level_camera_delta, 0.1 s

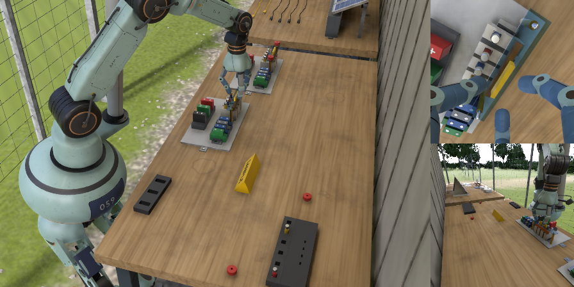R 76 825 1395, 3 100 -2, 96 -3 -29, 40, tips 0 -28 147, 24 14 147, -24 14 146. Base. Camera 935, 0 60 80, 100 0 0

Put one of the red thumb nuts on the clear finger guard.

R498488452500498500501t500500500i500500500m500500500 B500500500
